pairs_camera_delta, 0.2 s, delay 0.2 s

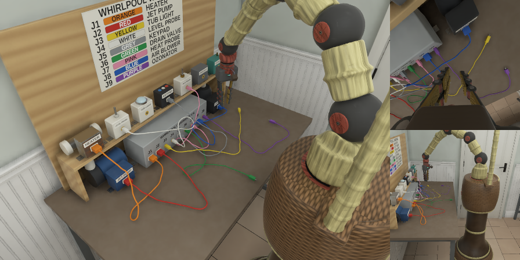R 144 -145 1365, 1 78 63, 93 -24 28, 27. Base. Camera 1777, -1 -77 -64

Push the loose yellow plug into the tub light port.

position x=+61 y=-16 z=+98 rotation rx=+0.5 ry=+10.3 rz=+8.7 | base forward=+0 left=+0 turn_left=+0.0
